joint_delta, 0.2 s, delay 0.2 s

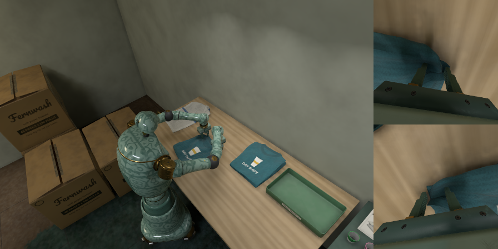R joints 77 16 -72 69 102 -112 2, 582 -104 21, 0 0 -100, -99 12 1, 44. L joints 83 14 -81 64 106 -106 -14, 590 89 23, -1 1 -100, 99 -12 -1, 43. Torso joints 266. Base. Camera -138 -1075 1428, 33 67 -67, 82 -55 -14

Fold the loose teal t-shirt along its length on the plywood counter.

R499501501500504500497492 L497504499507499501499494 B500500500
